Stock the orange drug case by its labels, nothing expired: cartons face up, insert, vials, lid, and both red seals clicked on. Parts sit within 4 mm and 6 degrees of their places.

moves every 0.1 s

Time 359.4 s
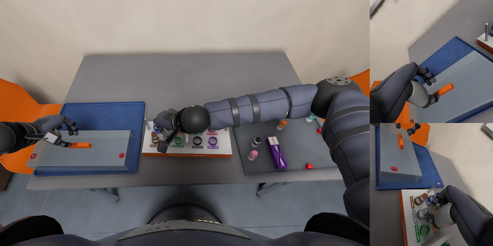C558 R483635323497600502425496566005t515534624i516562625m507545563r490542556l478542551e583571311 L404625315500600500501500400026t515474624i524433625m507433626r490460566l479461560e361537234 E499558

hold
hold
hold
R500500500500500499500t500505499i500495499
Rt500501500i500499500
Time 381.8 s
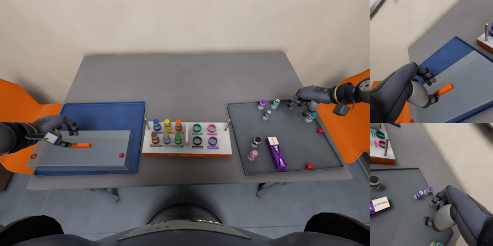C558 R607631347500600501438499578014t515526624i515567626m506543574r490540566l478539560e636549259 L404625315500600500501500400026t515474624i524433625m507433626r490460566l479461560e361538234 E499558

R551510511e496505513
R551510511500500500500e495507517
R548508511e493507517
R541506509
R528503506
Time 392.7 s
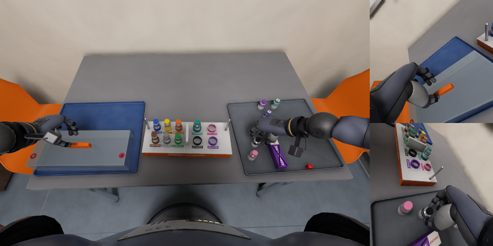C558 R571644323500600500425500566012t515527624i515565625m507544575r490540566l478539560e635551261 L404625315500600500501500400026t515474624i524433625m507433626r490460566l479461560e361537234 E499558

Rt500504500i500496500
Rt500504500i500496500
Ri501495500
Rt500502499i500497499m500500499
Rt501506498i501493497m500500498r500500498l501501498
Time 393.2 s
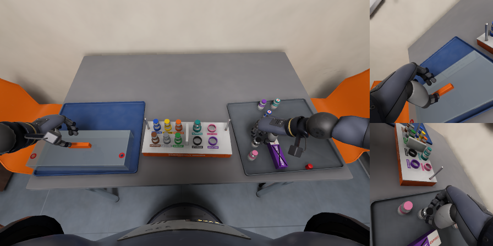C558 R571644323500600500425500566008t515530625i515561626m507544575r490540566l478539560e635551261 L404625315500600500501500400026t515474624i524433625m507433626r490460566l479461560e361537234 E499558

Rt501511497i502490496m500500497r500500497
Rm500500497l501500497
R500499500m500500497r500500497l501500497
R500490500i501490497m500500497r500500497
R498481500m500500497r500500497l500500498
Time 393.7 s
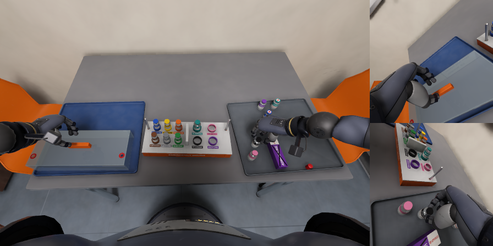C558 R571643323500600500425500566006t515531624i516560625m507544570r490540562l479540556e635551260 L404625315500600500501500400026t515474624i524433625m507433626r490460566l479461560e361537234 E499558

R484475500m500500497r500500497l500500498
R468474500
R457478500m500500497r500501497l500501498
R452485500500500501500
R450491500m500500497l500501498
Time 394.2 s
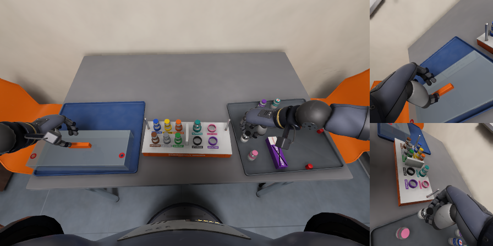C558 R554631323500600500425500566006t515531624i516560625m507544566r490540558l478540553e633551267 L404625315500600500501500400026t515474624i524433625m507433626r490460566l479461560e361537234 E499558

R450493499501500501500e482506538
R449495499501500502500m500501497r500501499l500501499
R449497500
R449499499501500501500
R451499499r500501499
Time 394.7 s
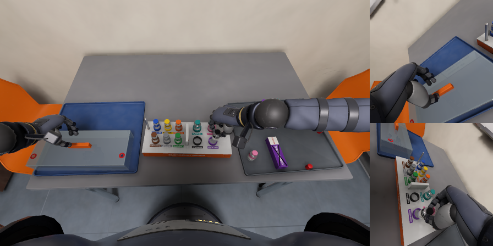C558 R529629323498600501425498566007t515531624i516560625m507545563r490541557l478541551e620557288 L404625315500600500501500400026t515474624i524433625m507433626r490460566l479461560e361538234 E499558

R458500499
R468500500500500501500e476509522
R482500500e486502513
Re496500504
hold
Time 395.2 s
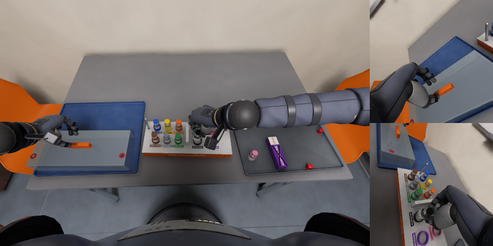C558 R512629323497600502425497566007t515531624i516560625m507545562r490542556l478542551e610561298 L405625315500600500501500400026t515474624i524433625m507433626r490460566l479461560e362537234 E499558

hold
hold
hold
R500505500500500499500
R500510500500500498500
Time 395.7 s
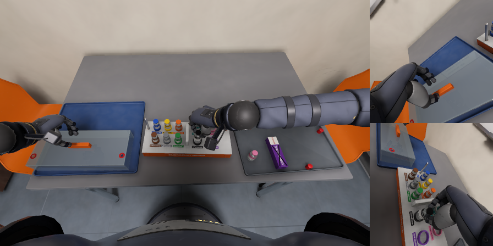C558 R512630323498600502425497566007t515531624i516560625m507545562r490542556l478542551e610562298 L404625315500600500501500400026t515474624i524433625m507433626r490460566l479461560e361537234 E499558

R501511500500500498500
R501509500
R500509500
R499508500
hold
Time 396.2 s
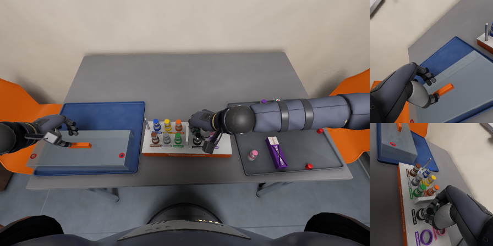C558 R512636323499600502425498566007t515531624i516560625m507545562r490542556l478542551e608565298 L404625315500600500501500400026t515474624i524433625m507433626r490460566l479461560e361537234 E499558

R500501500
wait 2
Rt501505499i501495499
Rt501500500i500499500
Rt500498500i500501500
Rt500497500i500502500
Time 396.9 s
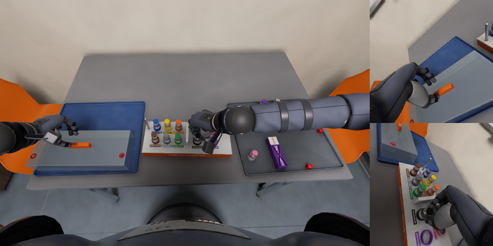C558 R512636323499600502425498566010t516529624i516561625m507545562r490542556l478542551e608565298 L404625315500600500501500400026t515474624i524433625m507433626r490460566l479461560e361537234 E499558

Rt500497500i500504500
hold
Rt500499500i500503500m500500502r500498502l500499502
Ri500503500m500498507r500498506l500499503
R500494500m499498508
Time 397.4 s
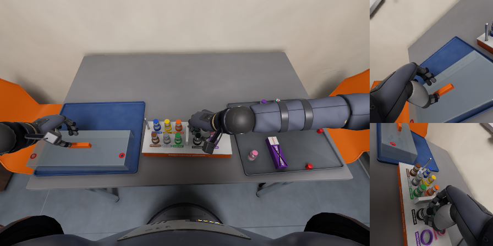C558 R512636323499600502425498566013t515527624i516566625m507545565r490540558l478541553e608565298 L404625315500600500501500400026t515474624i524433625m507433626r490460566l479461560e361537234 E499558

R500484499m499499507l501499505
R508477498m500500505r500500502
R523476494i499500500m500500502r500500502l501499504
R536483491m500500502r500500502l500500502e531479473
R543494489499500500500m500500502r500500502
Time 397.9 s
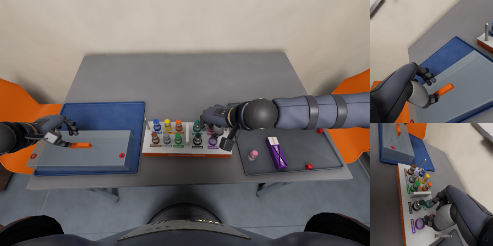C558 R523626320499600502425498566014t515526624i515568625m506543573r490540564l479539559e617558291 L404625315500600500501500400026t515474624i524433625m507433626r490460566l479461560e361538234 E499558

R545502488r500500502l500500501
R545508488
R544511489
R544513489499500499500
R544514489
